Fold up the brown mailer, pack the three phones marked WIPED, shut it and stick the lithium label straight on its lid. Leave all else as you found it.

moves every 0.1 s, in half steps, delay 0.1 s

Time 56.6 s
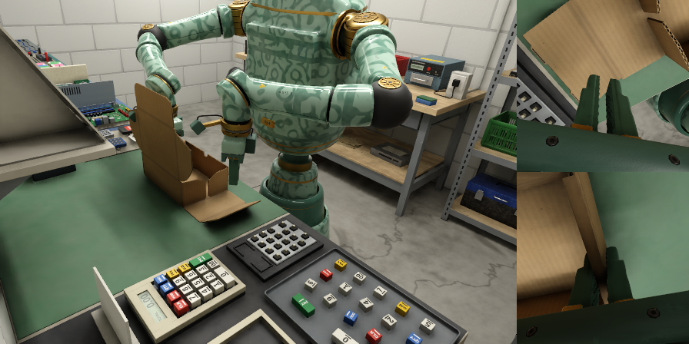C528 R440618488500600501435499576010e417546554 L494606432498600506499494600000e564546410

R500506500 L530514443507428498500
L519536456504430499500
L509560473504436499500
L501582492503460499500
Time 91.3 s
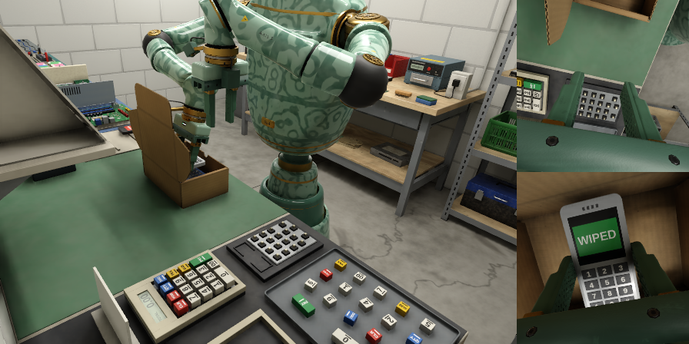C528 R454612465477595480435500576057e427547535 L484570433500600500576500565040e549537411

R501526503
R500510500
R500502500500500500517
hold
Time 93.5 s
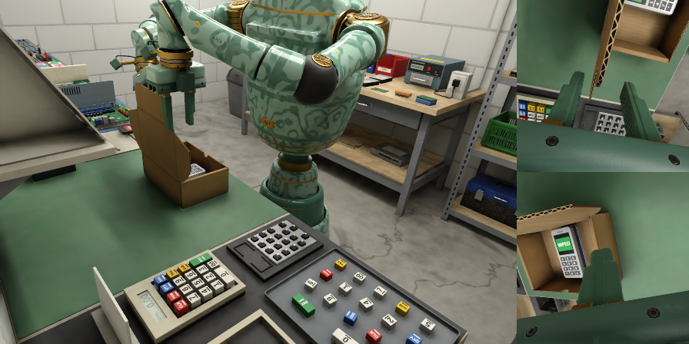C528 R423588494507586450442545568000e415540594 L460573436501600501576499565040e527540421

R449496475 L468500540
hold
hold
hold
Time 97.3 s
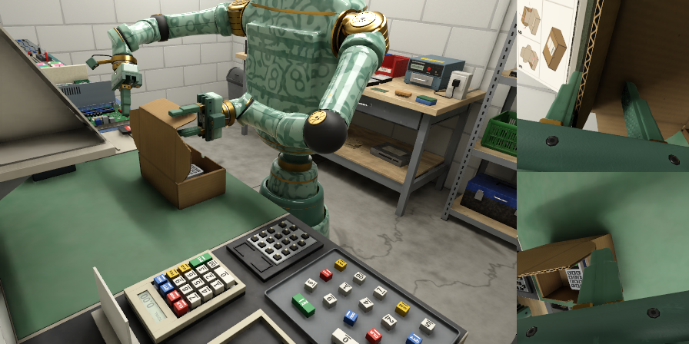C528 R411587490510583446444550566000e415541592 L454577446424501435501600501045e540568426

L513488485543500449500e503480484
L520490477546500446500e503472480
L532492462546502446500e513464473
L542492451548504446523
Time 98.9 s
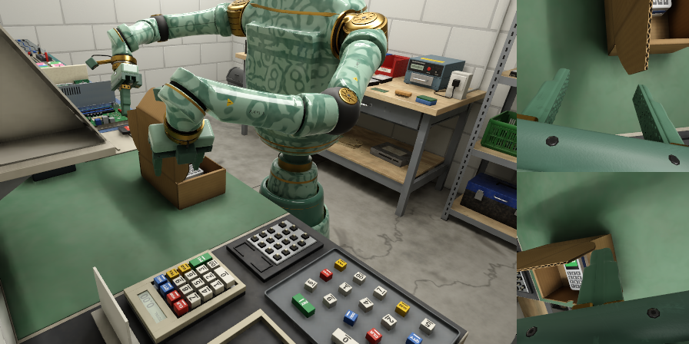C528 R411587490510584446444550566000e415541592 L463590415478586546591500542068e542553417

R506498494 L494502506499498497500
R511496487500502500500 L485502512
R513496487 L485500514498498499500
R514498490 L491498514
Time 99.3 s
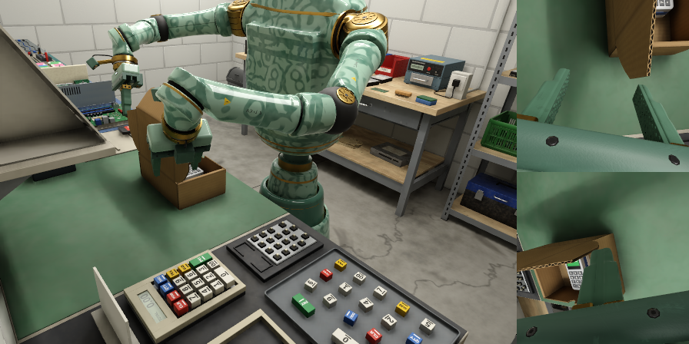C528 R412586489510584446444550566000e414541591 L462590417479587545590500543068e540553418

R517498493 L497498516
R518498498 L500500519
R520498504 L505498523
R526498504 L508498526
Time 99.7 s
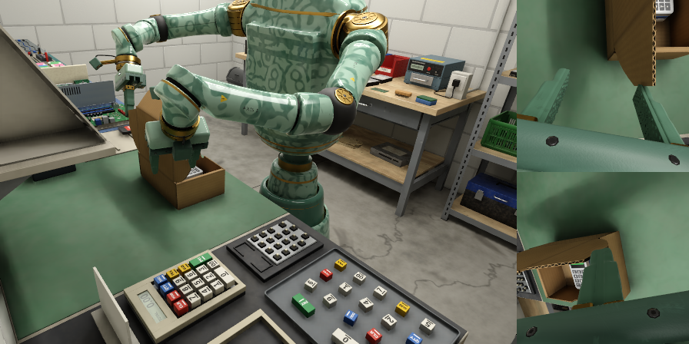C528 R415586488509584446444549567000e414541590 L461590419479587544590500543069e540554418

R532498505499498497500 L509498530
R537498502 L509498537
R541500497 L507500540
R543500491 L502502543
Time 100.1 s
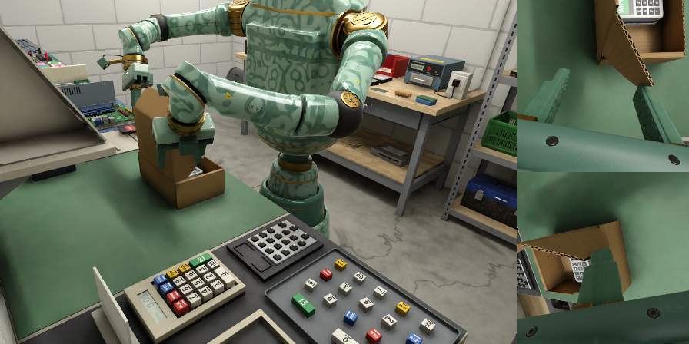C528 R420586489510584446444549567000e414541591 L463590425479587544590500543068e544555417

R544500483 L494502542
R539500477 L486500542
R532500473 L482498536
R529500472 L480498533502500501477
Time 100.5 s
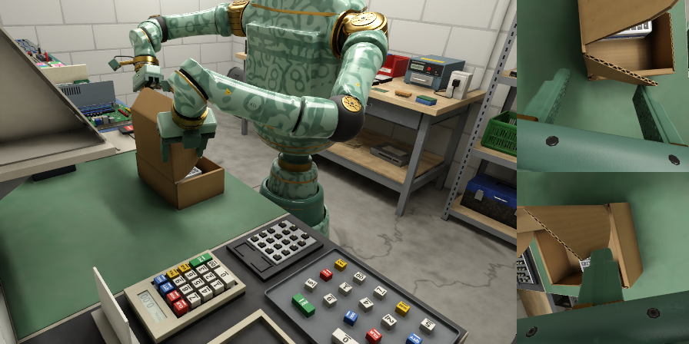C528 R429586486510584446444550567000e414542588 L462590433479587544590500543068e544557418

R521504475 L492498529
R520510484 L504500531
R523518501 L519506532
R528528518 L528512530
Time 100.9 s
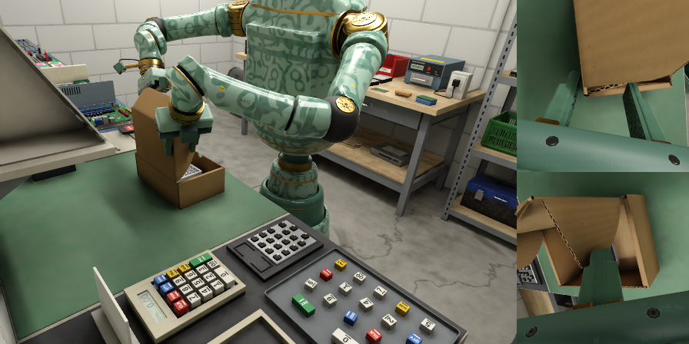C528 R434587481511584446444550566000e414543582 L460590440478587545590500543046e543558419

R528538524 L531520527500504500500
R527544522 L530526525500510500500
R521548518 L525530519501518498500
R514546515 L525534515501522496500
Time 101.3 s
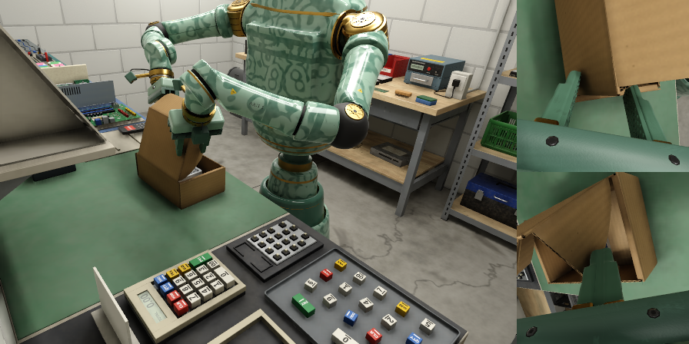C528 R439595485510583446444550566000e415547585 L466593445479587545591501541047e548561418

R499524516 L521536511501524496500
R489492526 L516530508501522498500
R499448540 L513518506499514497500
R519420542502500501500 L507510504
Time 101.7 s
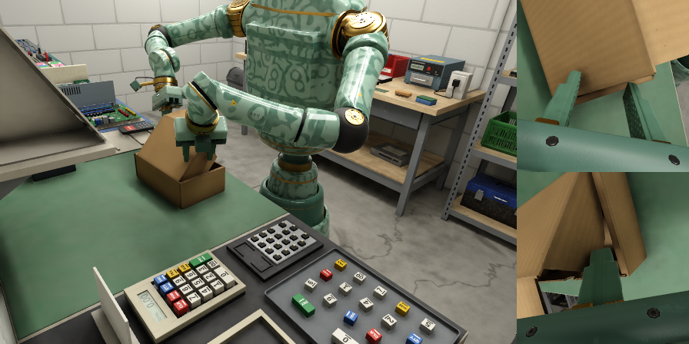C528 R439600490510583446444550566000e416549590 L470599447486586548597501526046e548564420

R538410536506498500500
R551416524508498501500
R566440497508498501500
R582466469508498501500
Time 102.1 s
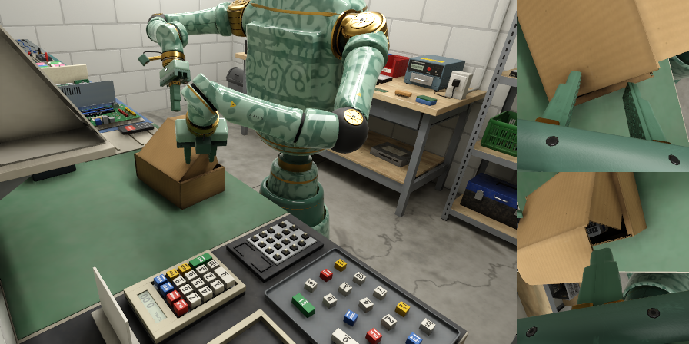C528 R445584497510585448444548567000e415539593 L470599448487587548597501524046e548564420

R586486445508498503500
R580498432506498502500
R575502426504498501500
R570502431
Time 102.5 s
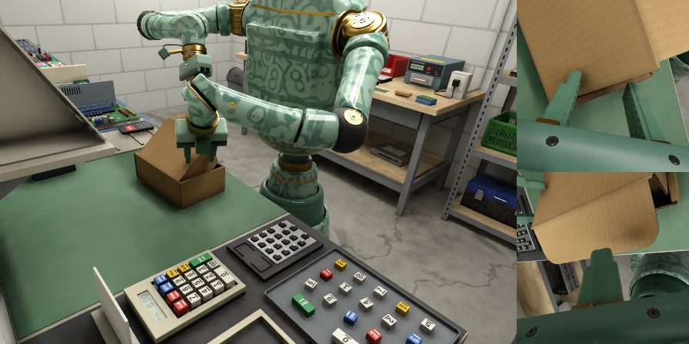C528 R462578489510588453442544569000e413537569 L470599448488587548597500524045e548564420

R544500456502500501500
hold
hold
R499500502
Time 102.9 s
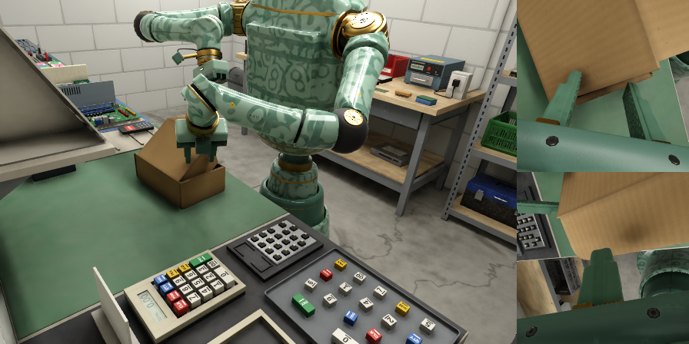C528 R474579477509589455442542570000e416535552 L470599448488587548597500524045e548564420

R499506502498498499500
R494540511498490499500
R488572517498484499500 L502504501
R485572508500488500500 L502506501
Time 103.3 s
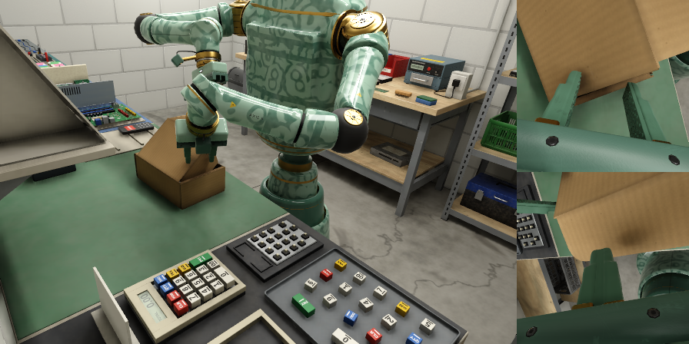C528 R473580477510588454441542569000e416539554 L470599448488587548597500524046e548564420

R482552492500494500500
R477536480 L503504499
R473526474 L502506501
R473516474 L504508501
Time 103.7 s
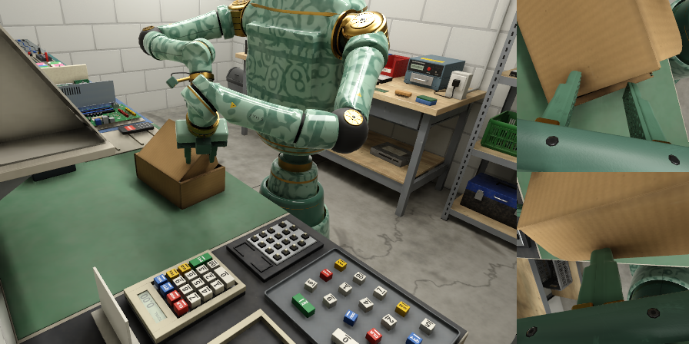C528 R470595477514588455436543564000e417548559 L470600448488587548597500524046e548564420

R479510476 L504510501501500498519
R485510482 L506512502
R492512491 L505512504
R500514500 L506516506
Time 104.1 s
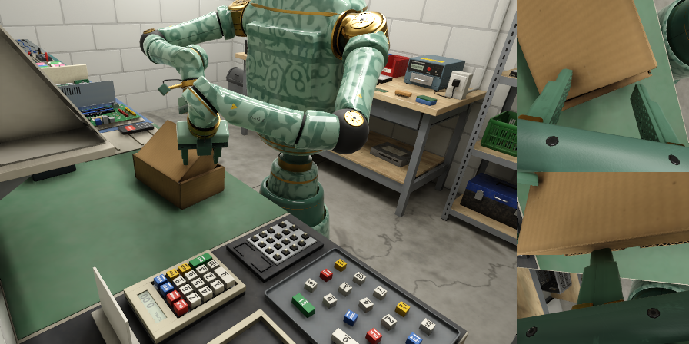C528 R466598473514588455436543564000e418550558 L471601448487587548597500524065e549565420

R508512509 L506520506
R516492527 L506526506
R517470544501500504500 L507532504
R486464561503486522500 L505536504
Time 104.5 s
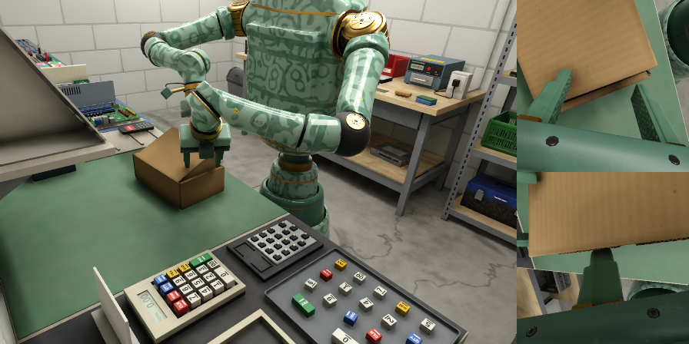C528 R467599476514588455436543564000e418551559 L472604449487587548597501524064e550567421

R449466571507470542500 L504534501
R418476567510462552500 L502524501
R402486553511462554500 L503520499
R391496535511462554500
